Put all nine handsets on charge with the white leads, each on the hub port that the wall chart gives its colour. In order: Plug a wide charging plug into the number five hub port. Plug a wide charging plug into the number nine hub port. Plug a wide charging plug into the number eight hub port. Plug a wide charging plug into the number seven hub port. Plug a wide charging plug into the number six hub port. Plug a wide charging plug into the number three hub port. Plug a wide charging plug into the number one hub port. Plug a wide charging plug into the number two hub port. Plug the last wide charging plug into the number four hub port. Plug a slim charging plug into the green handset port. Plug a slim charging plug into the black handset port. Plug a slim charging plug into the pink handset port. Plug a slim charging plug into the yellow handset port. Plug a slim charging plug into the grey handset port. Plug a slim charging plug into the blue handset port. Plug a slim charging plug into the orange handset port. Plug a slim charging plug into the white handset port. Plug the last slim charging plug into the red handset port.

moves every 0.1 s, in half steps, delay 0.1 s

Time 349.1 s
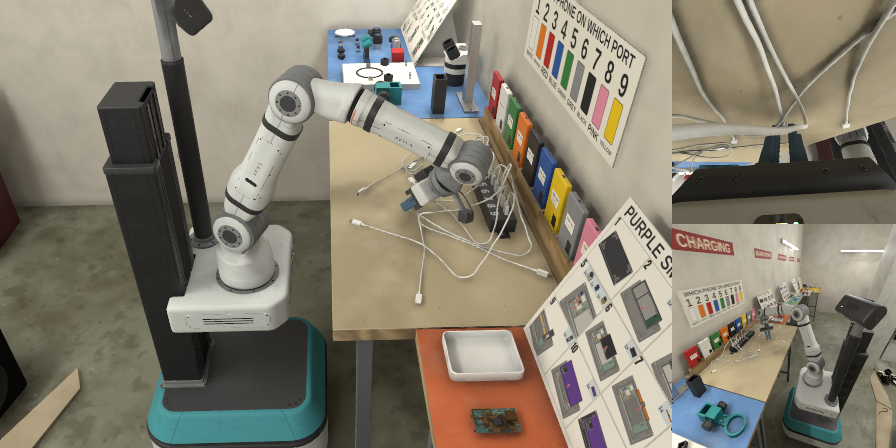C536 R538687526456575549425500434011e479620527

R485494519
R471484542499498497500
R460464565495496491500
R461448579493492486500
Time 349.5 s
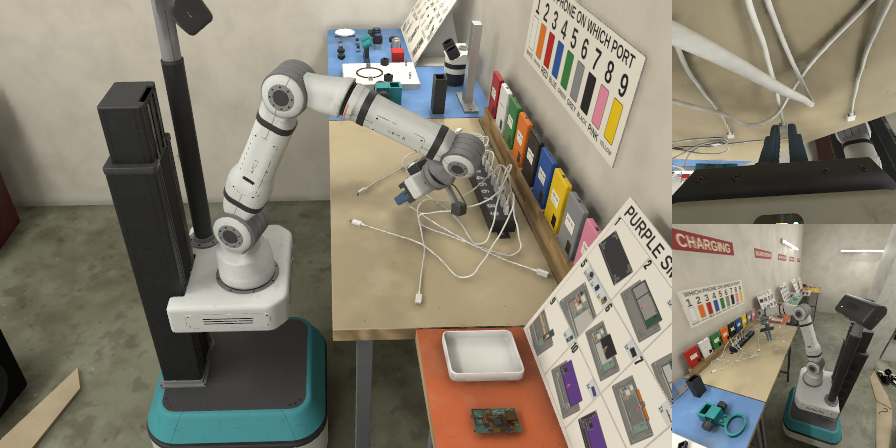C536 R533683534458577548426501433011e472616532

R473430584489488475500
R495418581486486468500
R515410575483482460500
R532410571481478454500
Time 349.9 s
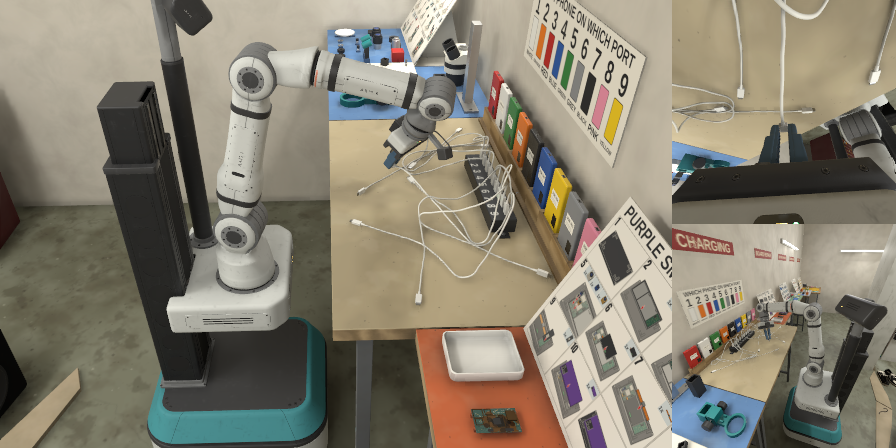C536 R530669549469588537433508426011e458612539

R547416567479478449500
R559424564479478449500
R572432560479476449500
R582444556479476449500
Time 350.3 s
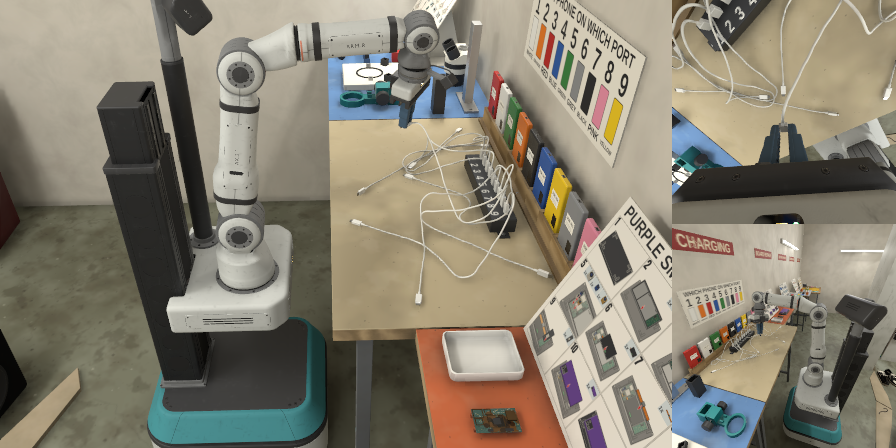C536 R540651563499598519452517414011e450611543

R588454552477476448500
R594462550477476448500
R597472548477476448500
R601480543477476448500
